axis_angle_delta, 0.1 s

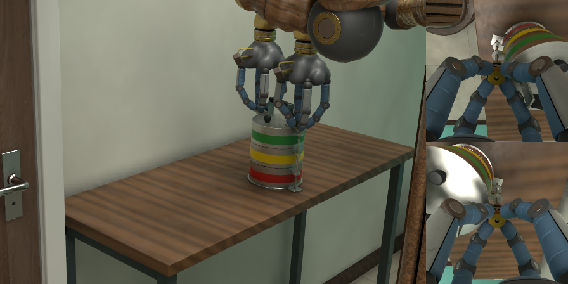R 584 -240 193, 0 0 -100, 67 -74 0, 18, tips 0 -18 178, 19 0 177, 0 20 178, -19 0 178. L 417 -186 192, 0 0 -100, 75 67 0, 18, tips 0 19 178, 20 0 178, 0 -19 178, -18 0 176. Camera -506 1327 711, 59 -74 -32, -77 -63 4

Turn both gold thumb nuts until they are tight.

right position: 0.0 0.0 -0.7; rotation: 0.00 0.00 -1.00 7.9; gripper: 0.3; thumb: 0.0 1.9 -1.1; index: -2.4 0.0 -1.5; middle: 0.0 -2.8 -1.7; ring: 2.7 0.0 -1.7
left position: 0.0 0.0 -0.6; rotation: 0.00 0.00 -1.00 7.8; gripper: 0.3; thumb: 0.0 -2.0 -1.2; index: -2.9 0.0 -1.8; middle: 0.0 2.9 -1.9; ring: 2.3 0.1 -1.6
